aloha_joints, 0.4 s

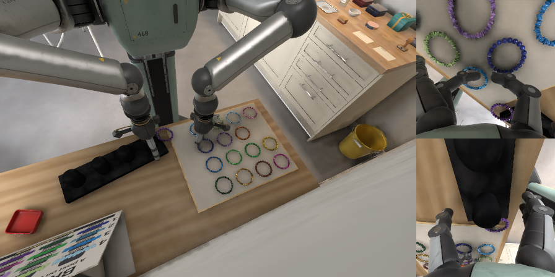R joints 112 32 -122 130 -64 2 -6, 392 -153 59, 0 -1 -100, -99 -15 0, 126, tips 0 -73 145, 23 72 147, 0 72 147, -23 103 129. L joints 105 14 -118 110 -67 11 -42, 423 64 37, -9 8 -99, 69 -72 -12, 17, tips 0 18 129, 23 -102 129, 0 -16 130, -23 -103 129. Torso joints 742. Base. Camera 780 -141 713, -42 28 -86, 40 91 9
[1.833, 0.243, -2.055, 1.927, -1.170, 0.188, -0.741, 0.13, 0.000, 0.018, 0.129, 0.023, -0.102, 0.129, 0.000, -0.016, 0.130, -0.023, -0.103, 0.129, 1.957, 0.563, -2.135, 2.265, -1.114, 0.036, -0.100, 1.00, 0.000, -0.073, 0.145, 0.023, 0.072, 0.147, 0.000, 0.072, 0.147, -0.023, 0.103, 0.129, 0.742, 0.000, 0.000, 0.000]

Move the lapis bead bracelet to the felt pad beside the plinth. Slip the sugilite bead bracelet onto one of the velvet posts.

[1.832, 0.243, -2.055, 1.927, -1.170, 0.188, -0.741, 0.13, 0.000, 0.018, 0.129, 0.023, -0.102, 0.129, 0.000, -0.017, 0.130, -0.023, -0.102, 0.129, 1.939, 0.254, -2.044, 2.233, -1.209, 0.096, 0.179, 0.79, 0.000, -0.060, 0.145, 0.023, 0.057, 0.146, 0.000, 0.057, 0.146, -0.023, 0.102, 0.130, 0.743, 0.000, 0.000, 0.000]
